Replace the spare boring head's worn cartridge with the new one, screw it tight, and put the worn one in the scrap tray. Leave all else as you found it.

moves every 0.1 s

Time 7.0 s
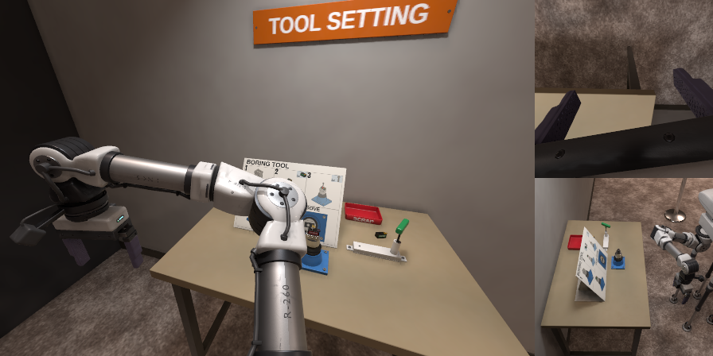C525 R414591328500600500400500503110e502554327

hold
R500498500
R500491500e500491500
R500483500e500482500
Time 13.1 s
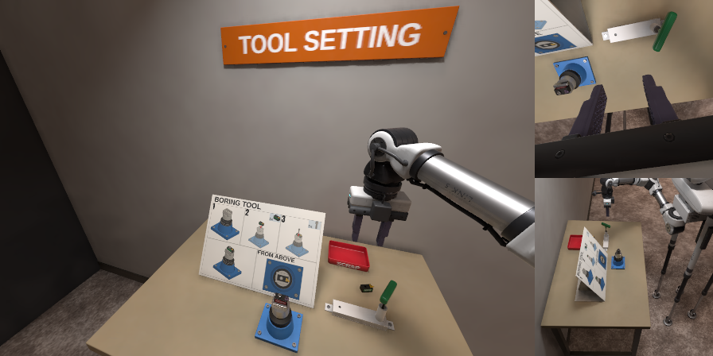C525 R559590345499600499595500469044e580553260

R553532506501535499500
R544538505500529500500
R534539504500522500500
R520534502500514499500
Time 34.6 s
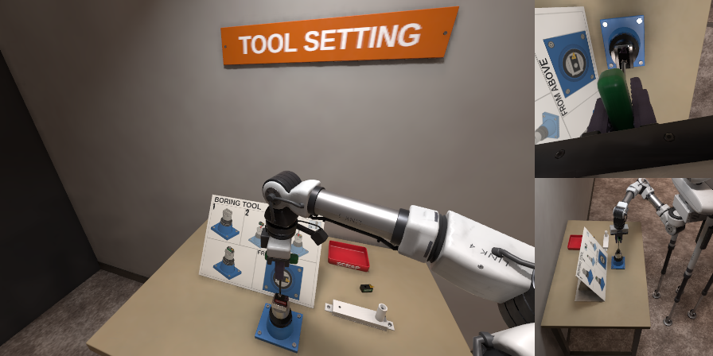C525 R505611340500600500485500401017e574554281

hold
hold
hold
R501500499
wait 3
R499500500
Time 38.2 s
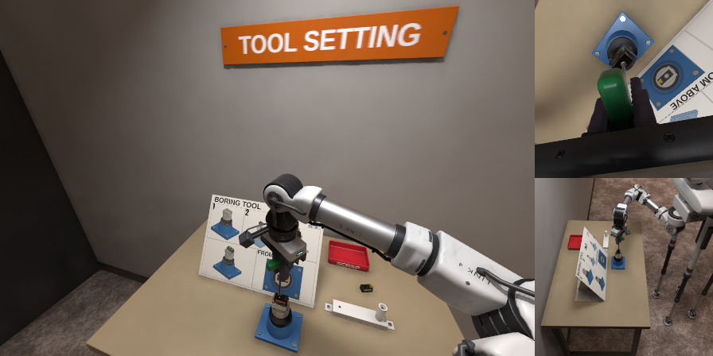C525 R505612340500600500433500574017e577568286

R499501501499445500500e500504503
R499501500500445500500e500500500
R499501500500445500500
R499501500500449500500e500500500
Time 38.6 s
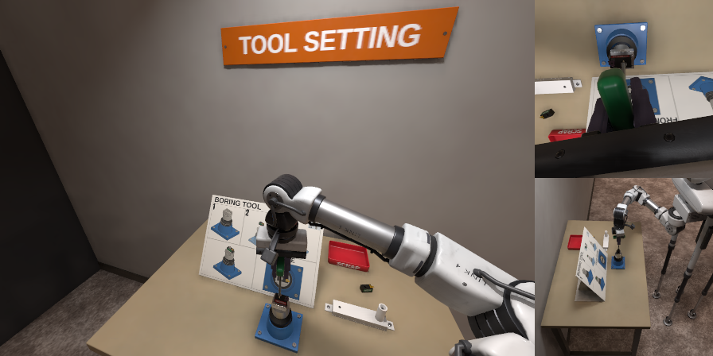C525 R505612340500600501400500501017e577570287

R499501500499455500500e499495499
R500501500500467500500
R500501500500480500500
R500501500500491500500
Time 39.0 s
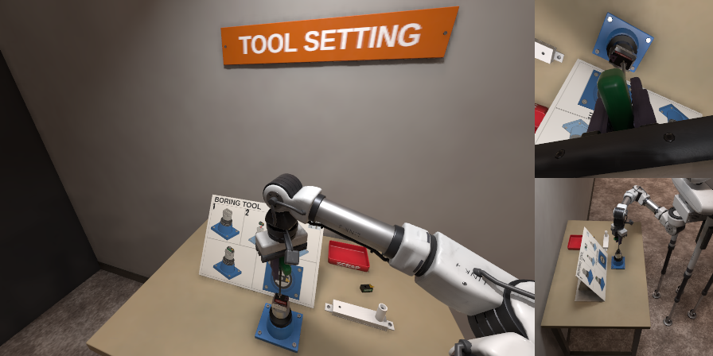C525 R505612340500600500409500459017e576570286

R500501500500497500500
hold
hold
R500499500
R500496500
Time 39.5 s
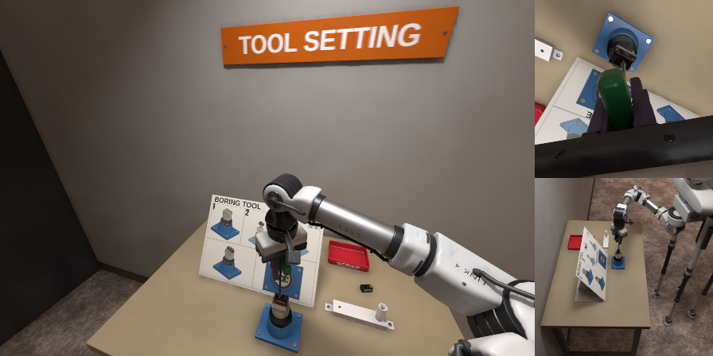C525 R505612340500600500409500458017e577570287

R500494500500502500500
R500493500500504500500
R500496500500512500500
R500498500500521500500
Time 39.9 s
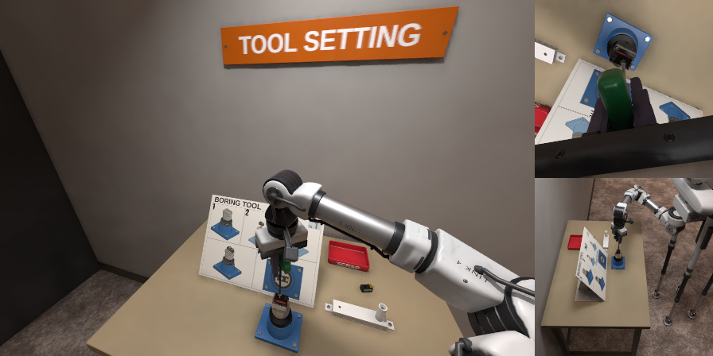C525 R505610340500600500406500466017e576568286

R501499500500533500500
R501500500500543500500
R500500500500551501500e497477490
R500500500500555501500e497479490
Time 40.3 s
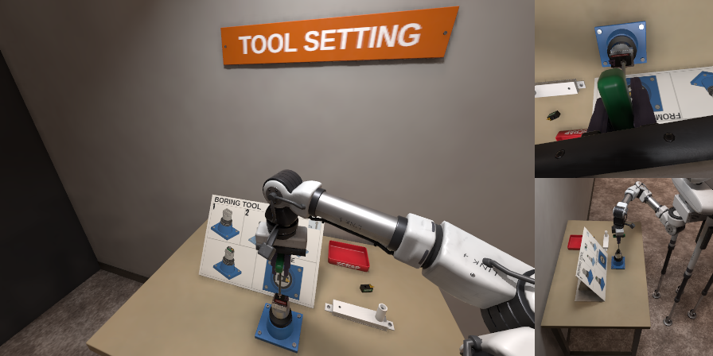C525 R505610340500600500404500527017e575561283

R501499499500556500500e499492496
R501500499500556500500e500498498
R500500500500556500500e500500500
R500500499500556500500e501503500
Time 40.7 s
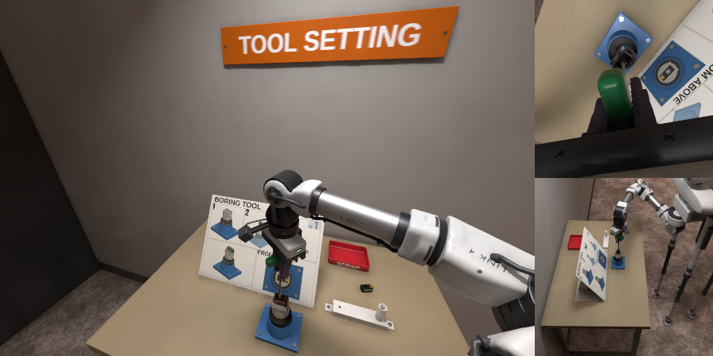C525 R506610339500600500456501590017e575558282

R500500499500557500500e500500500
R500500499500557500500e500499499
R500499499501556500500e500497498
R499500499501556500500e501502500
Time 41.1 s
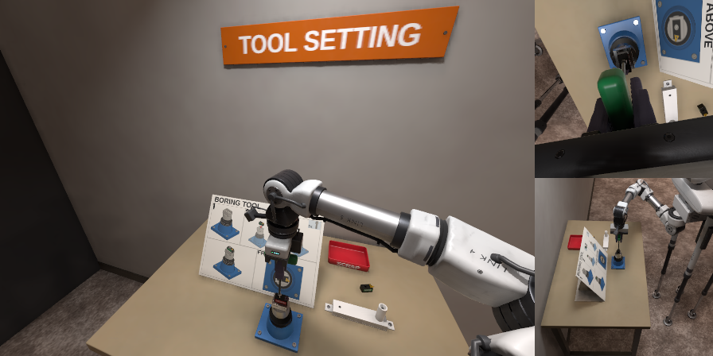C525 R506610339500600500539500592017e575558282

R499500500500557501500e500500500
R499500500500557501500e500502501
R500500500500557500500e499497499
R499500500500556500500e500499500
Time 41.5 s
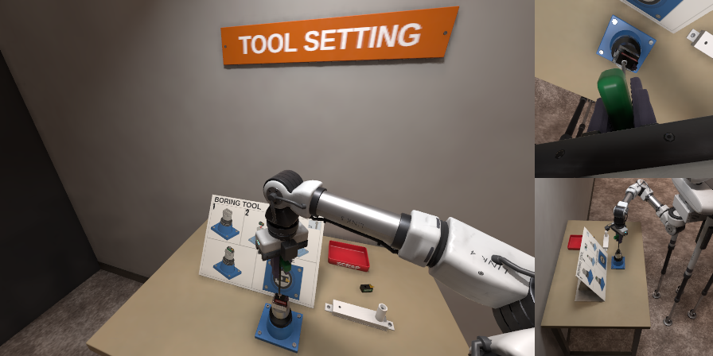C525 R505610339500600500595500531017e575558282

R499499500500556500500e500501501
R499500500500557500500e500500500
R500500500500557500500e501502501
R500500500500557500500e500499500
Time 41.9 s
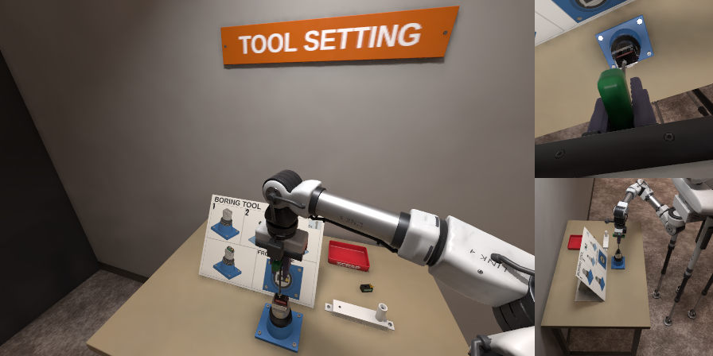C525 R505610339500600500586500449017e575558282

R499500501500557501500e500502501
R499500501500555501500e499497499
R500500501500550500500e500500501
R501500500500544500500e499500501
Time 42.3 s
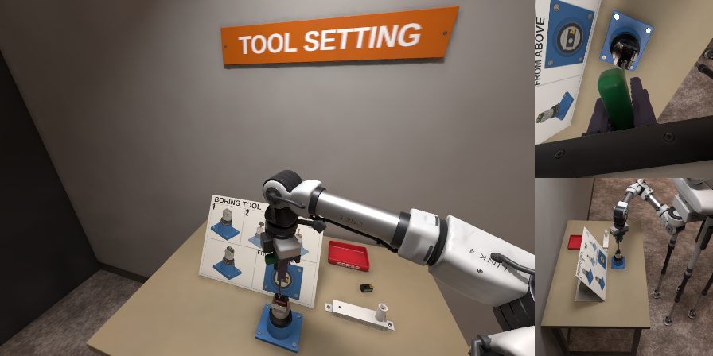C525 R505610339500600500522500402017e575558282

R500500500500533500500
R500500500500522500500
R500500500500512500500
hold
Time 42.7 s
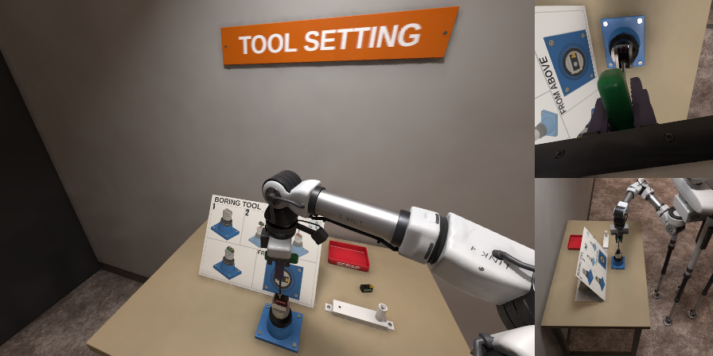C525 R505610339500600500486500401017e574555281

hold
R500501500
hold
R500502500
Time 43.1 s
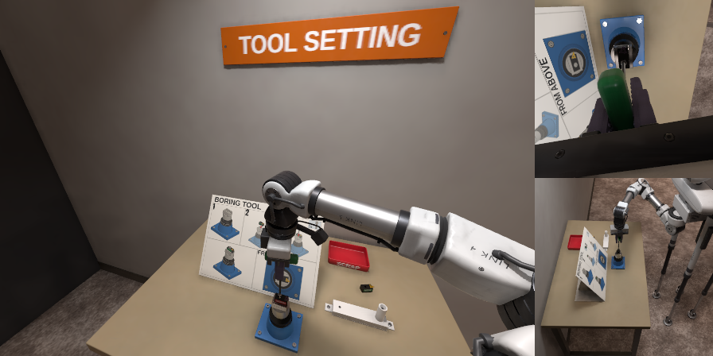C525 R505611339500600500485500401017e574556281

R500504500
R500505500
R500505500500499500500
R500503500500494500500
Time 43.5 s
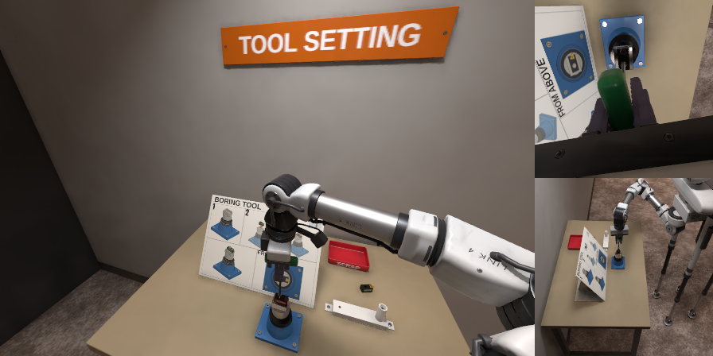C525 R505612339500600500487500401017e574556281

R500502500500485500500
R500502500500471500500e504517506
R500502500500458500500
R500502499500449500500
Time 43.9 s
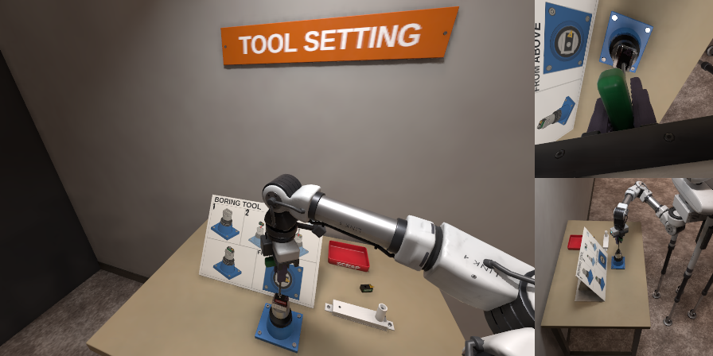C525 R505612339500600500535500406017e576562283

R500502499500444500500
R501502499500442500500
R501502500499442500500e502510503
R501502500499442500500e501505501
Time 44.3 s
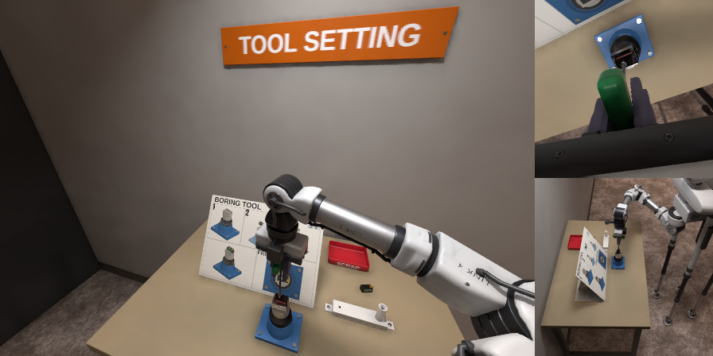C525 R505612339500600500594500465017e577569286

R501502500500442500500e500498498
R501502500500442500500e501501499
R501502500500442500500e500498499
R501502500500441500500
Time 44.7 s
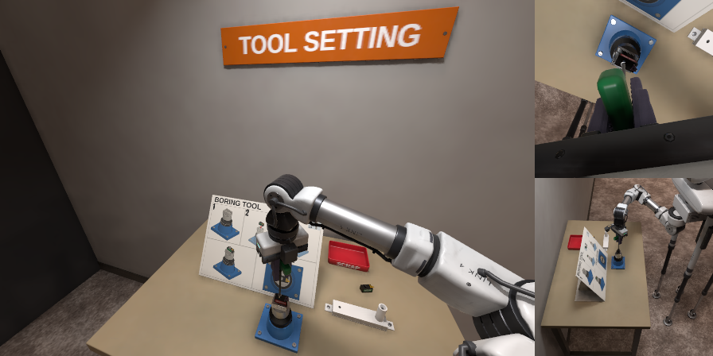C525 R505612339500600500587500549017e577568285

R500502500500441500500e500501500
R500502501500442499500e500501501
R500502501500442500500e499496499
R500502501499442500500
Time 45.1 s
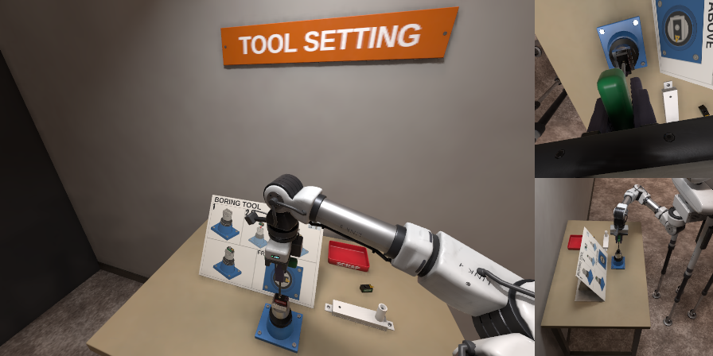C525 R506612339500600500519500598017e577568286

R500502501500442500500e500499499
R500502501500442500500e500500500
R500502501500442500500e500500500
R499502501500441500500e499500501
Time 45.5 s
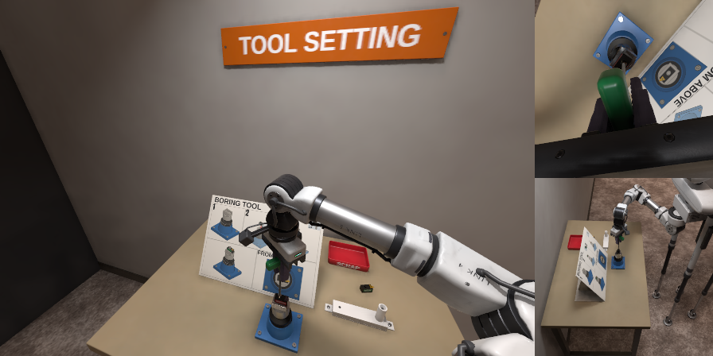C525 R506612340500600500437500578017e577569286

R499502501500441500500e499499500
R499502500500442500500e500501500
R499502500500443500500e499504503
R499502500500446499500e500500501
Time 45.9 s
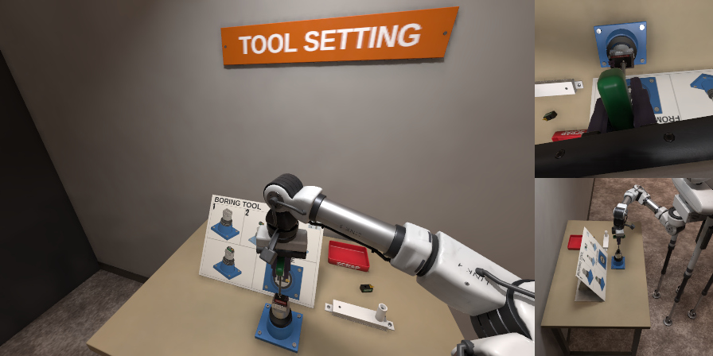C525 R505612340500600501400500504017e577569286

R499502500499451500500
R500502500499464500500e500507503
R500502500500478500500
R500502500500489500500
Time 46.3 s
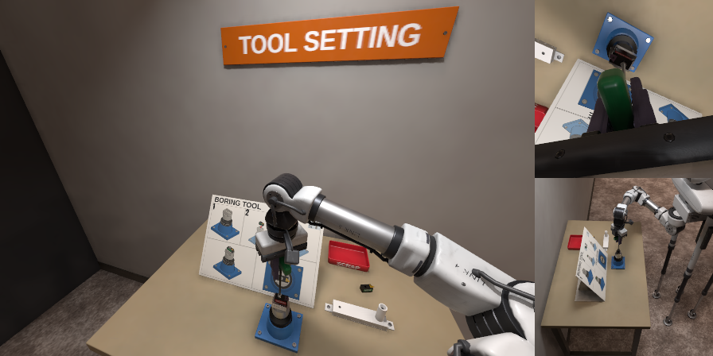C525 R505612340500600501409500459017e577570287

hold
hold
R500500500
R500497500
R500494500500501500500
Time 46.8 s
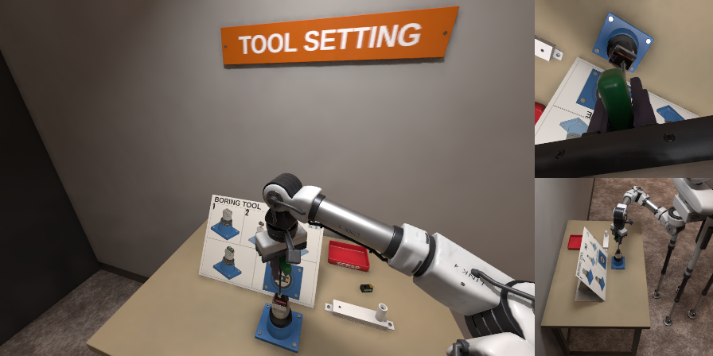C525 R505612340500600500409500458017e576571287

R500493500500503500500
R500496500500510500500
R500499500500519500500
R501500500500530500500
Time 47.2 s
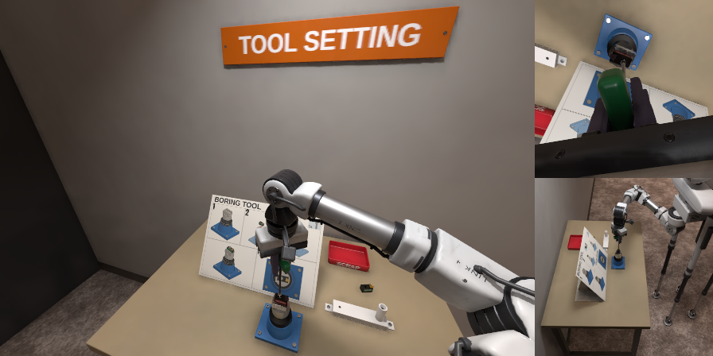C525 R505610340500600500404500472017e576568286

R501500500500540500500
R501499500500548500500
R500499499500552501500e497477489
R500500500501554501500e497480490
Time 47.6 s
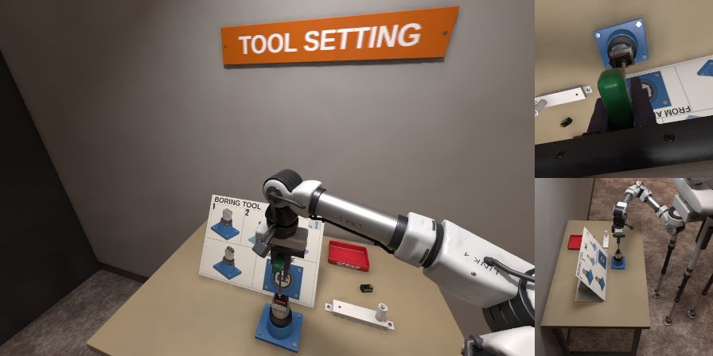C525 R505610340500600500408500540017e575560283

R501500499500555500500e499492496
R501500499500555500500e501503501
R500500500500554501500e500501500
R500500500500554501500e500500499
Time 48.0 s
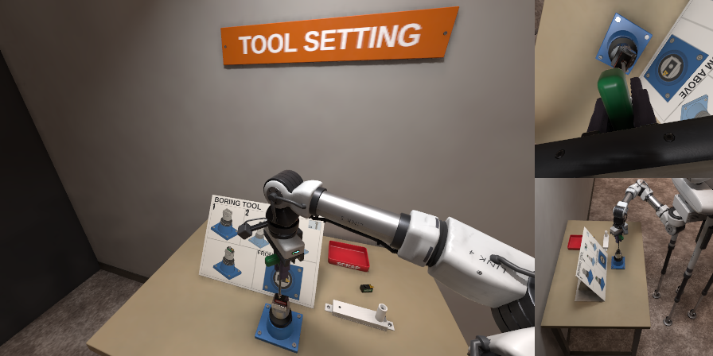C525 R506610339500600500467500594017e575558282

R500499499500555500500e500499499
R500500499500555500500e501505502
R499500499500555500500e500499499
R499500499500555500500e500500500
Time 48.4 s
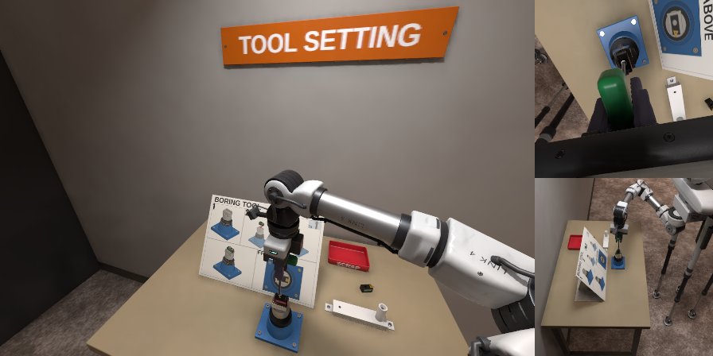C525 R505610339500600500547500588017e575558282

R500500499500555500500e499496498
R499500500500555500500e500499500
R499500500500555500500e500500501
R499500500500554500500e501503501
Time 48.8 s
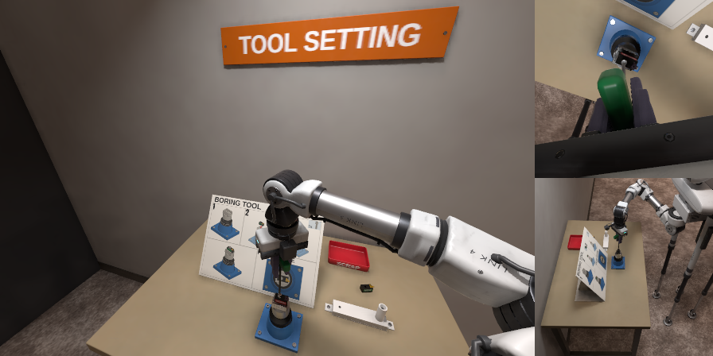C525 R505610339500600500597500525017e575558282

R500500500500553500500e500499499
R499500500500548500500e501502501
R499500500500541500500
R500501501500531500500e499495498
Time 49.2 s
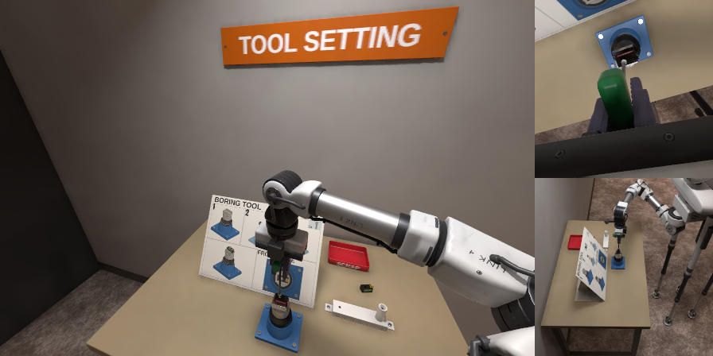C525 R505610339500600500589500455017e575558282

R500500500500521500500e501503501
R500500500500510500500e503510503
R500500500500503500500e502510504
Re502507502
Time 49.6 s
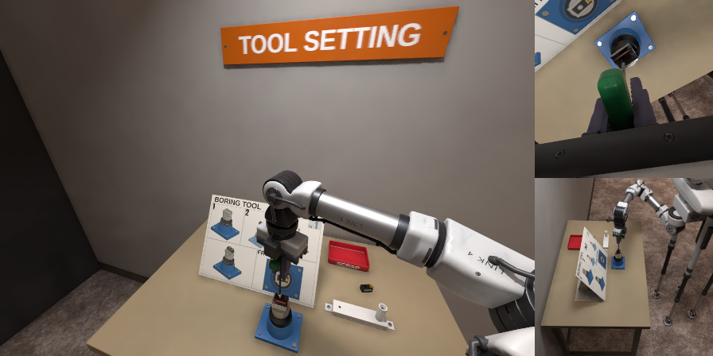C525 R505610339500600500579500439017e575560283

R500500500
hold
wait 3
R500501500
R500502500
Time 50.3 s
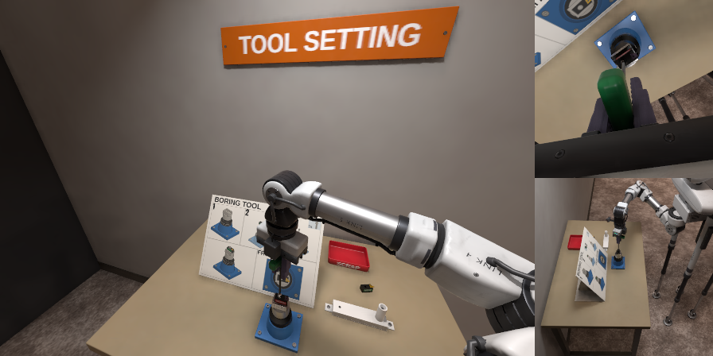C525 R505610339500600500579500439017e575561283

R500504500
R500505500
R500504500500498500500
R500502500500493500500
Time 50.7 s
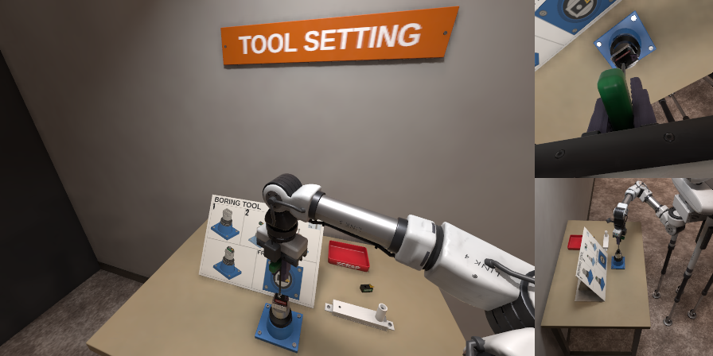C525 R505612339500600500580500440017e576562283

R500501500500481500500
R501502500500469500500
R501502500500457500500
R501502500500449500500
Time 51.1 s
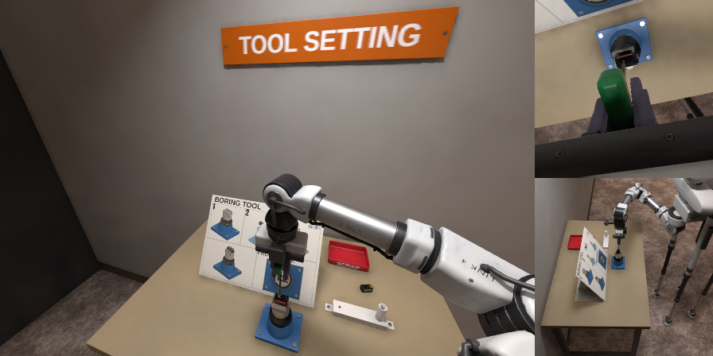C525 R505612339500600500598500479017e576566285

R501502500500445500500e501507502
R501502500500444500500
R501502500500444500500e500500499
R501502501500444500500e499499500
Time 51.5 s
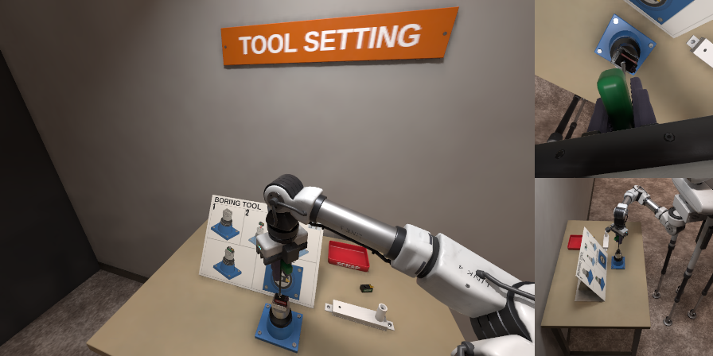C525 R505612339500600500582500557017e577569286

R500502501500444500500e500498499
R500502501500443499500e500501501
R500501501500443500500e499496499
R500501501499444500500
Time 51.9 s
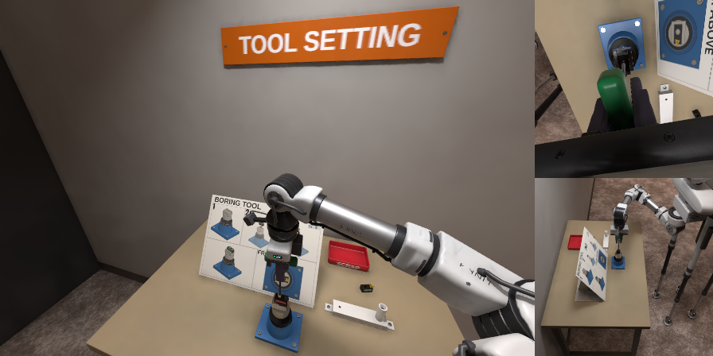C525 R506612339500600500512500599017e577568285

R500501501500444500500e500502501
R500501501500444500500e500500500
R500501500500444500500e500503501
R499501501500444499500e499500502
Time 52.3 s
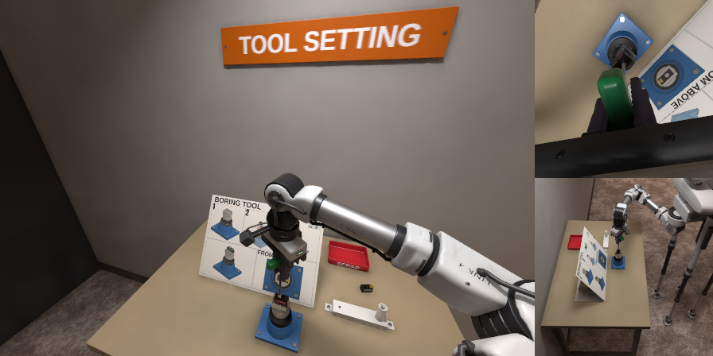C525 R506612340500600500434500575017e577569286

R499501500500445499500e499500502
R499501500500445500500e500498499
R499501500500448500500
R499501500500455500500e499500501
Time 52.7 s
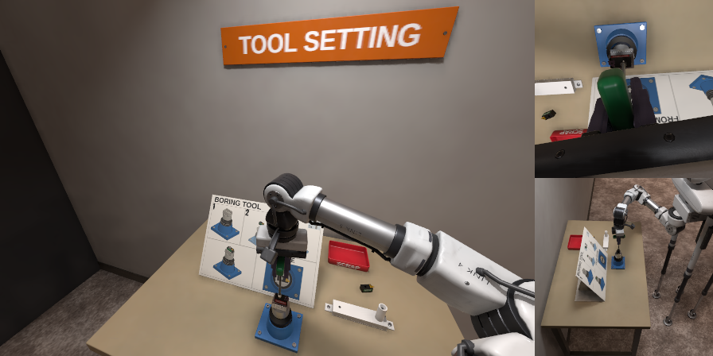C525 R505612340500600501400500503017e577570286

R499501500500467500500e499493498
R500502500500480500500
R500502500500490500500
hold
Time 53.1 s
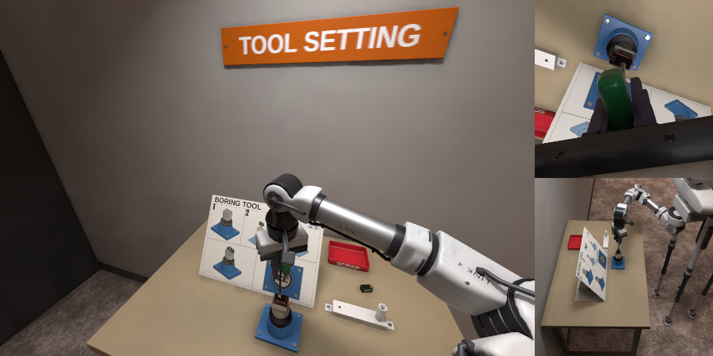C525 R505612340500600501405500469017e577568286

hold
R500497500e499495499
R500493500500502500500
R503491500500506500500
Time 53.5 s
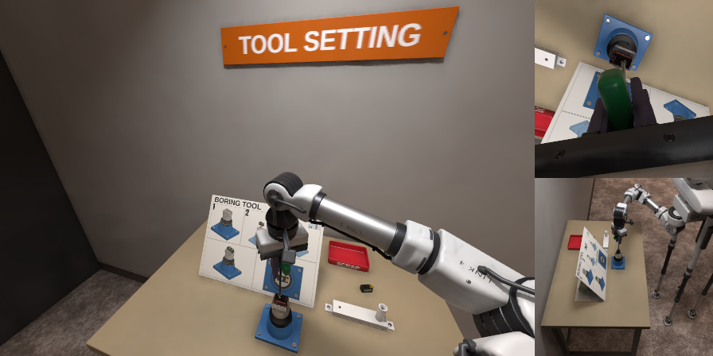C525 R505611340500600500405500469017e576567285

R508492500500513500500
R516495501500525500500
R523498501500537500500
R528500501500546500500
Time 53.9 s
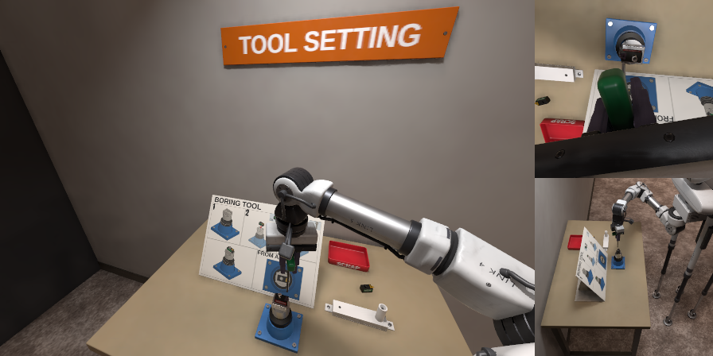C525 R511609340500600500400500505017e578564280

R532500501500551500500e504483473
R534500501500554500500e503482472
R533499500500554500500e505493477
R533499500500554500500e506502482
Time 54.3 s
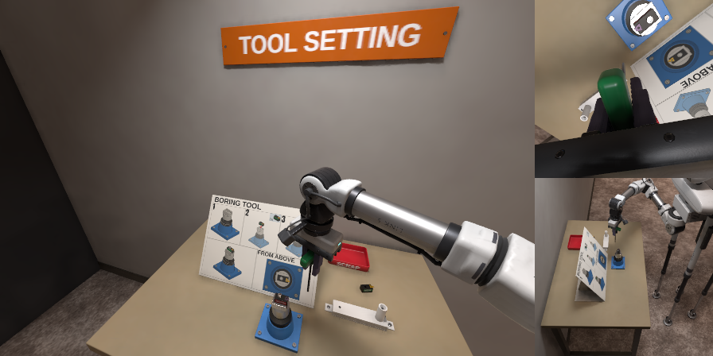C525 R526609341500600500434500575017e580558269

R533500501500554500500
R533500501500554500500e505502484
R532500500500554500500e505503484
R532500500500555500500e501495484
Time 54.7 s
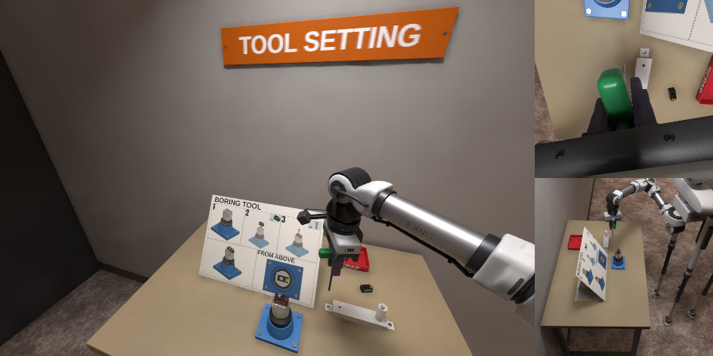C525 R540609341500600500509500600017e582559262

R532500500500555500500e502500487
R532499500500554500500e503503489
R532500501500554500500e500495489
R532500501500554499500e502501491
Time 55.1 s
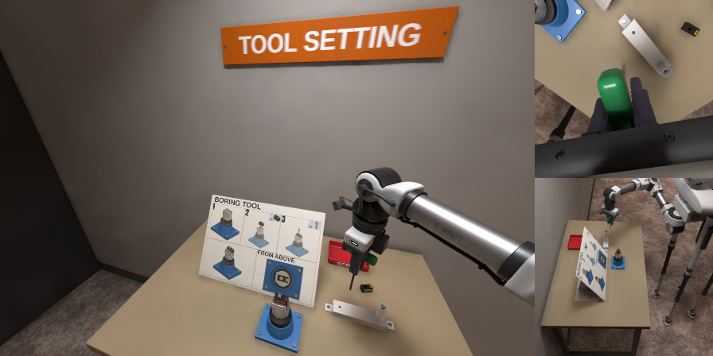C525 R554609342499600499580501561017e583558256

R531500501500554499500e502504493
R532504501500555500500
R532508501501554500500e501501495
R530516501501552499500e505511496
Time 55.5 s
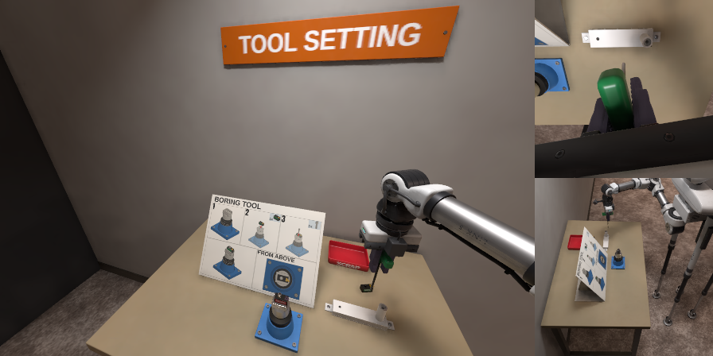C525 R568610342500600500599500483017e583559253

R528524501500548500500e505512497
R522530501500538500500
R516533501500527499500
R509535501500515499500
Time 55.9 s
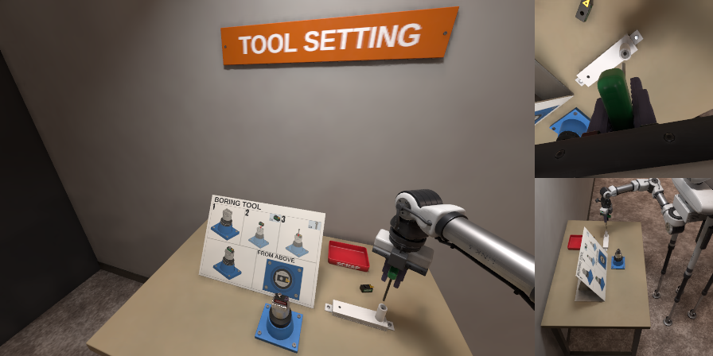C525 R577623343500600500573500431017e585564253

R503535500
R500534500501501500500
R500533499
R500529500500500500500
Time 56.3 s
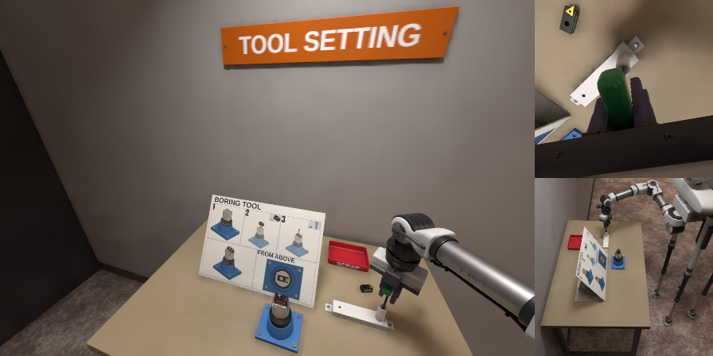C525 R578638343500600500569500428017e587570253

R500523500
R500515500
R500508500
R500503500
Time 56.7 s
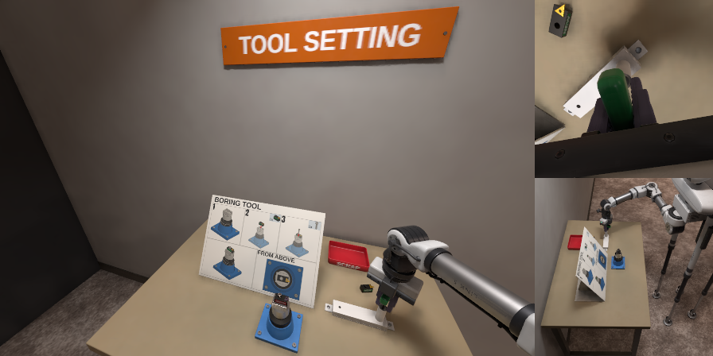C525 R578645343500600500569500428017e588574254

hold
hold
R500502499500500500515
hold
hold
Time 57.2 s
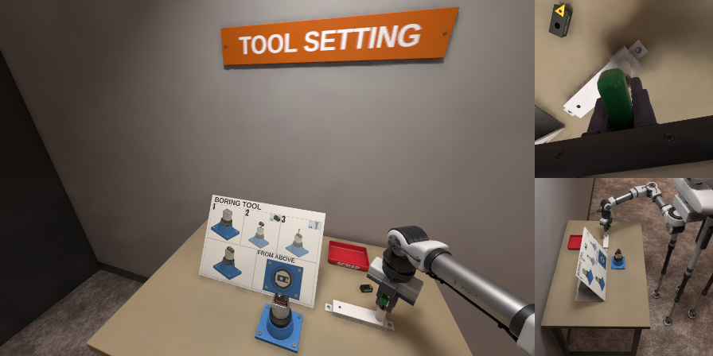C525 R578645343500600501569500428018e588574254

hold
hold
hold
hold
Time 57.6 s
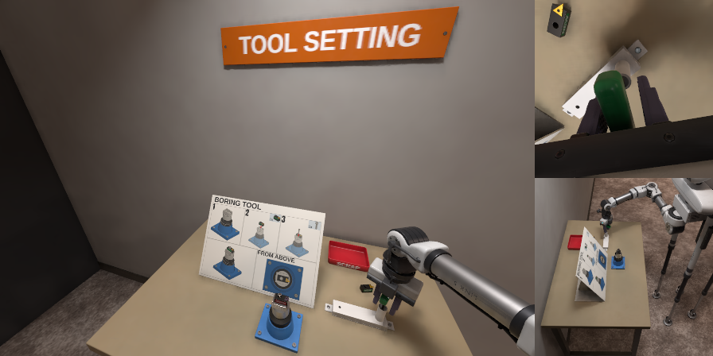C525 R578646343500600500569500428032e588574253

hold
hold
R500493500
R500485500
R500472500
